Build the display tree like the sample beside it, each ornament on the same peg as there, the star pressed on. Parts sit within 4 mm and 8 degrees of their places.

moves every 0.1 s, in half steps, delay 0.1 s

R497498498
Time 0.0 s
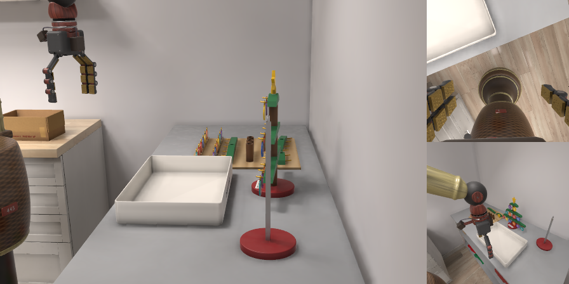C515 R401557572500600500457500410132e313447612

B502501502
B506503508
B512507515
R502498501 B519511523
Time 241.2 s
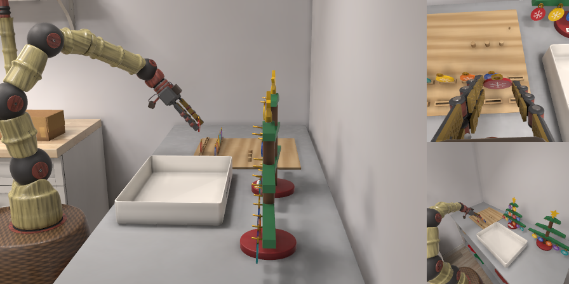C515 R479607700564577493489500401047e366520634

R520492398501502503500
R520500391
R521502389499502504500
R520504391
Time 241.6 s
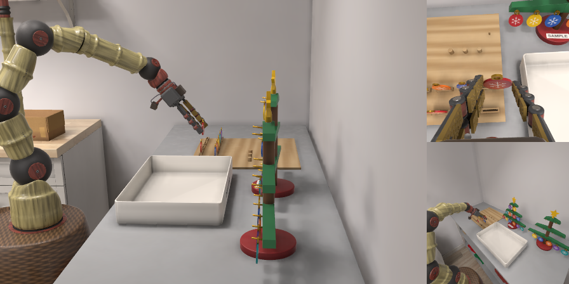C515 R483606679562578493488501401047e361518625

R522502392498502503500
R520504391498502503500
R520504391501502503500
R521504389501502503500
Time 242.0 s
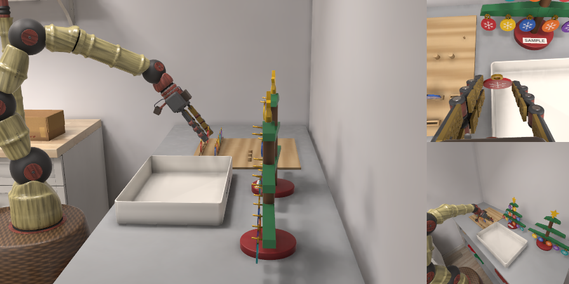C515 R488607656559580493488500401047e357517620

R521502389499502504500
R520502391
R520504391498502503500
R520502391
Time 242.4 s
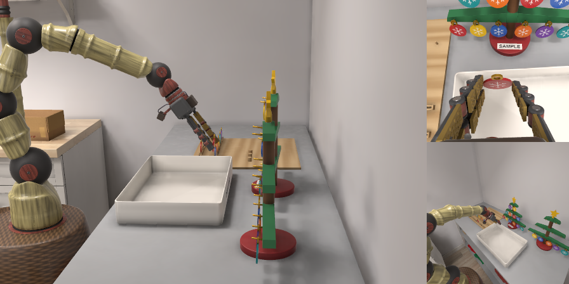C515 R493608633557582493487501401047e357516618

R520504391498502503500
R520504391501502503500
R522502392501502503500
R520504391499502504500
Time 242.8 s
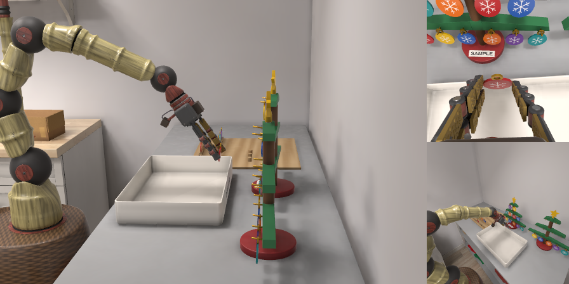C515 R498610610555583494487501401047e361515616

R520504391
R522504392499502502500
R522504392499502502500
R522514395498502503500
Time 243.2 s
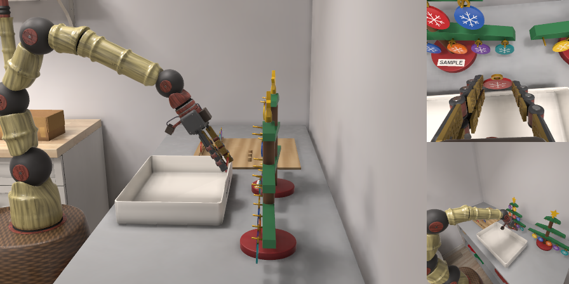C515 R503611588553585494486501401047e369516612

R525524401
R526536418499502502500
R523542436
R518540455
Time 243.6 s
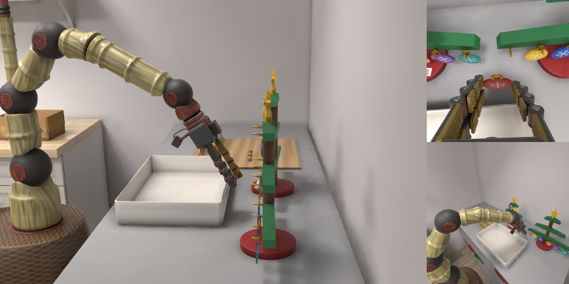C515 R509618568551586493485501401047e380519606

R514534468
R508522484
R504514493
R501502498
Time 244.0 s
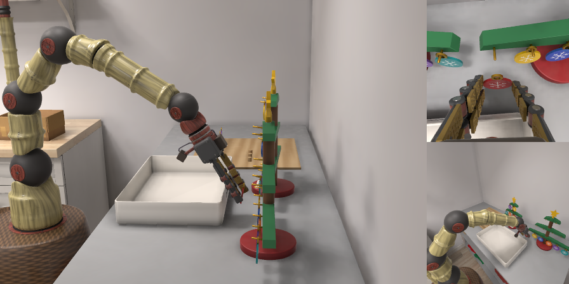C515 R512625562551586493485500401047e386523602

hold
R497496501
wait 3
R498496503
R497496505
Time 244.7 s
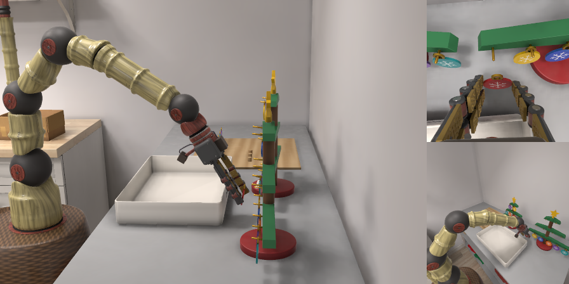C515 R512625561551586492485500401047e387523601

R497496505
hold
hold
R507496500
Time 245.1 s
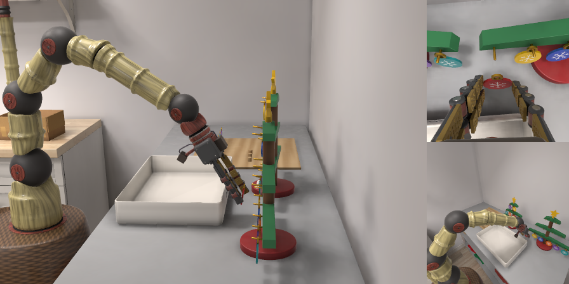C515 R512625562551586492485500401047e387523601

R519496501500498500500
R526498501
R529498500499498497500
R527496499
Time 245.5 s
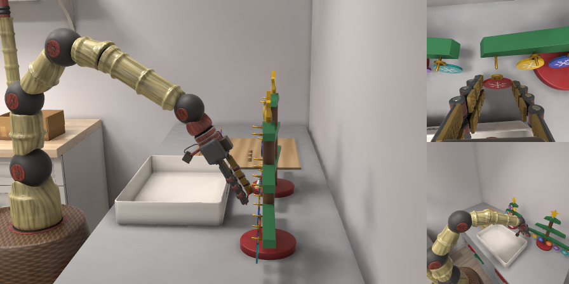C515 R516626562551586493486500401047e390524601

R523498498
R517500499
R513500499
hold
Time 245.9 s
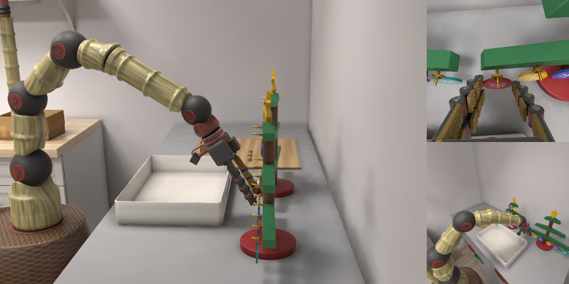C515 R521626561552585493486500401047e394526599

hold
hold
hold
R499498502
R502500501500500500510
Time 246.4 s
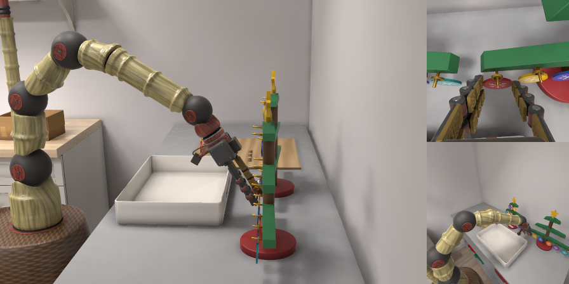C515 R522626561552585493486500401047e395526599

R499498502500500500506
R499496502
hold
hold
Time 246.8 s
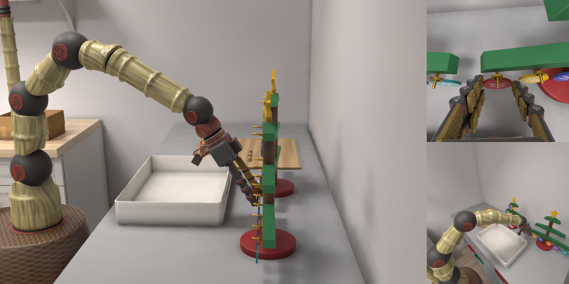C515 R522627561552585493486500401048e395526599

R497498501
hold
hold
hold
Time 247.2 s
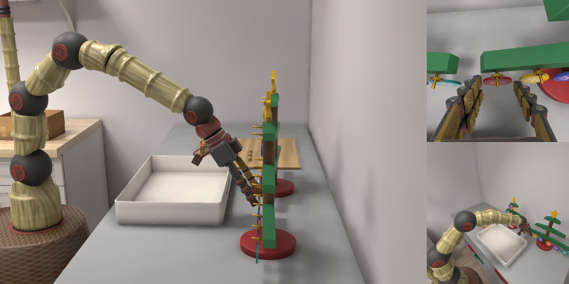C515 R522627561552585493486500401053e395527599

R493488503
R486478503
R476468503
R467462507
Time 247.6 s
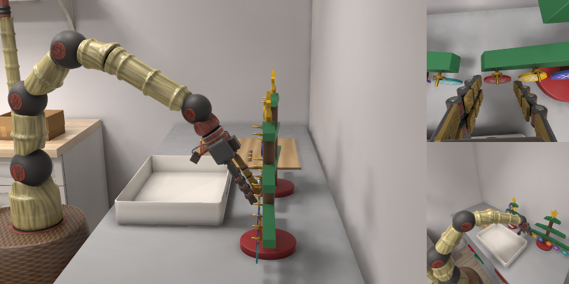C515 R521624561552585493486500401053e394526600

R451458513
R438454521500500500503
R433454539
R439460563498500499500
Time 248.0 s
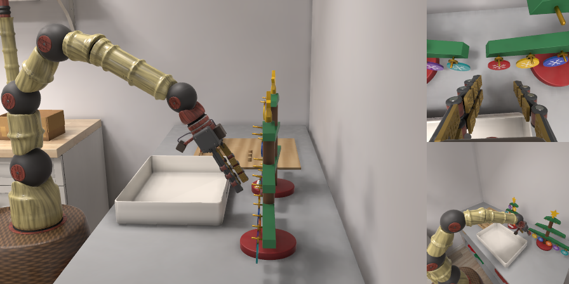C515 R510616564552585493486500401053e383521603

R456474588499500497500
R469486604
R478494613501498498500
R482496613501498496500
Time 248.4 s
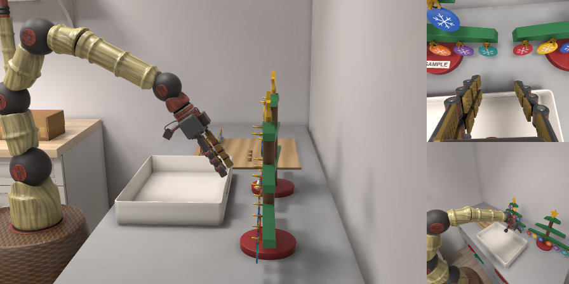C515 R501612583554584492486500401056e370517611

R482496613501498496500
R481496612
R481496612501498498500
R482498613501498496500
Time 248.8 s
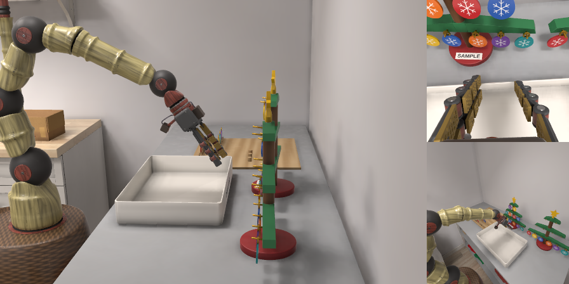C515 R498611607556582492487500401056e362515615

R483498611501498496500
R483498611502498497500
R483496611502498497500
R481496612502498497500
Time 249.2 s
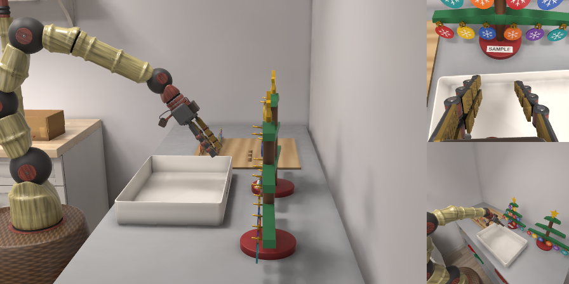C515 R494611631559580492487500401056e358516618

R481498612501498496500
R483498611501498496500
R484498610502498497500
R483498609502498497500
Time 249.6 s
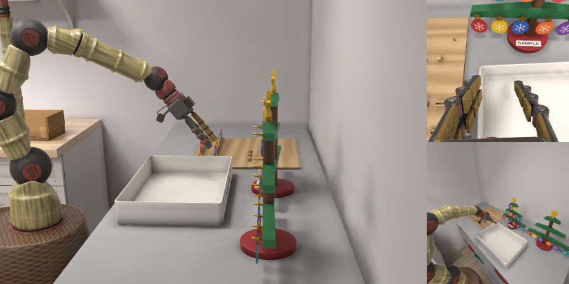C515 R491611655561579492488499401056e359517620

R483502609502498497500
R482504610502498497500
R483510609
R482514606501498498500
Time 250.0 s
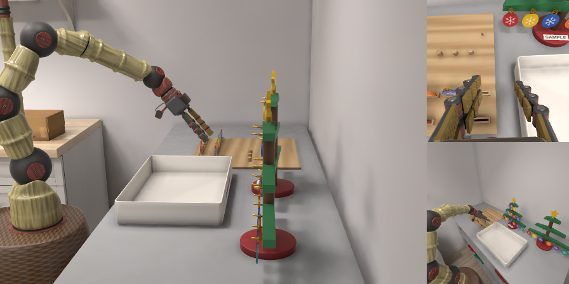C515 R487612679563577492488500401056e363519626

R486516597
R485516584
R487516566
R490512551
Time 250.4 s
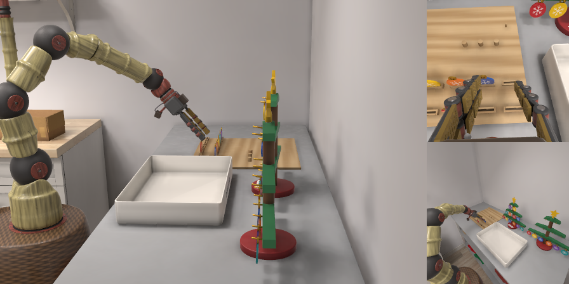C515 R484617699564577492489499401056e370522635

R495508533
R496502517
R496500507
hold
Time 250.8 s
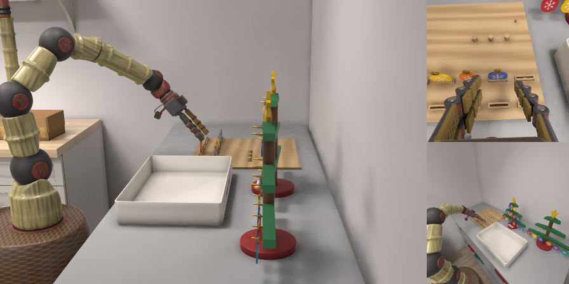C515 R483619705564577493489500401056e372524640

hold
R499496497
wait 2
R499496494
hold
R499496494
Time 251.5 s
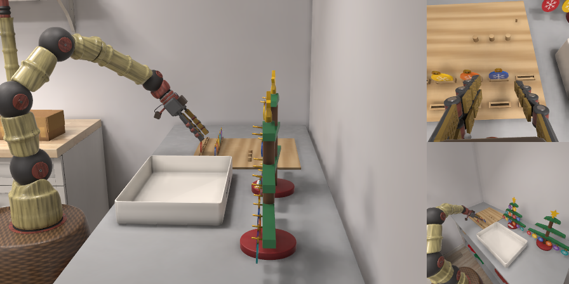C515 R483619705564577493489500401056e372524640

hold
hold
hold
R502504497
R508514498
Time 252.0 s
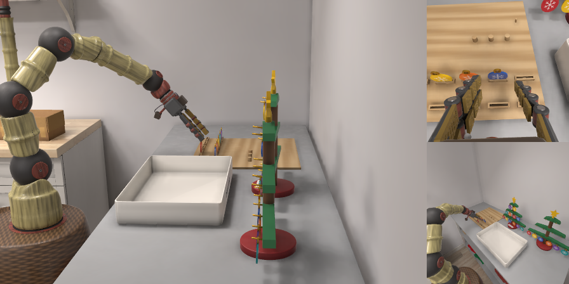C515 R483619705564577493489500401056e372524640

R517532497
R524544497501500498500
R531548494
R529544493
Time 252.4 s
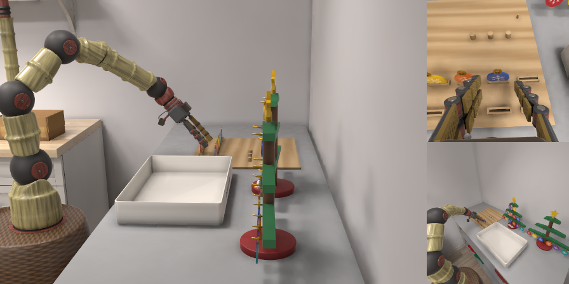C515 R488627705564577493489500401056e375527643

R523534494
R517522497
R512514496
R509510497
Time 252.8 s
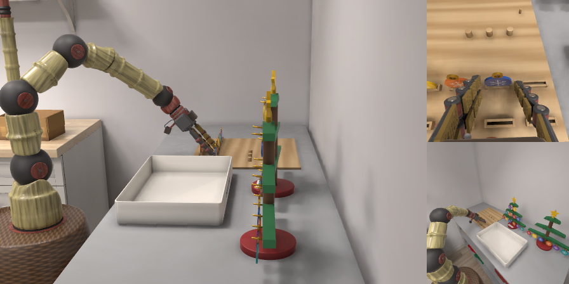C515 R493634704564577493489500401056e380530646

hold
hold
hold
R498496499500500500488
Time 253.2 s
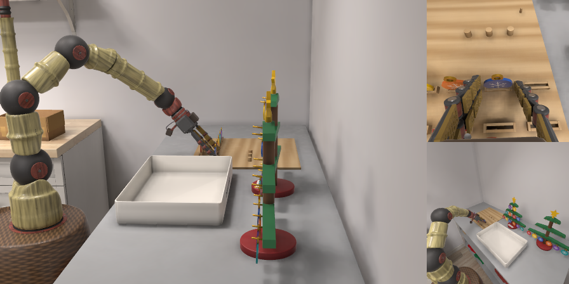C515 R494635704564577493489500401056e382531646

hold
hold
hold
R498496496
